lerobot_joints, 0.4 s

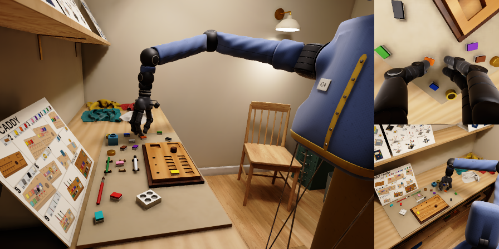R joints 105 52 -118 95 -68 9 78, 806 -408 866, 5 8 -100, 57 82 10, 30, tips 0 -27 177, 15 25 178, -15 25 179. Torso joints 659. Base. Camera 740 645 1237, -15 -94 -30, -99 13 8
{"j1.pos": 105.3, "j2.pos": 51.7, "j3.pos": -118.4, "j4.pos": 95.2, "j5.pos": -67.5, "j6.pos": 9.0, "j7.pos": 77.8, "grip.pos": 20, "thumb_x.pos": 0.0, "thumb_y.pos": -27.4, "thumb_z.pos": 176.7, "index_x.pos": 15.2, "index_y.pos": 25.5, "index_z.pos": 177.9, "middle_x.pos": -15.2, "middle_y.pos": 25.3, "middle_z.pos": 178.5, "t1.pos": 658.7, "forward.pos": 0.0, "left.pos": 0.0, "turn_left.pos": 0.0}

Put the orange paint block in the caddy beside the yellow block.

{"j1.pos": 107.3, "j2.pos": 50.1, "j3.pos": -120.7, "j4.pos": 95.3, "j5.pos": -71.8, "j6.pos": 9.3, "j7.pos": 77.0, "grip.pos": 28, "thumb_x.pos": 0.0, "thumb_y.pos": -33.4, "thumb_z.pos": 176.7, "index_x.pos": 15.2, "index_y.pos": 32.5, "index_z.pos": 177.9, "middle_x.pos": -15.2, "middle_y.pos": 32.3, "middle_z.pos": 178.5, "t1.pos": 658.8, "forward.pos": -0.1, "left.pos": 0.0, "turn_left.pos": 0.0}
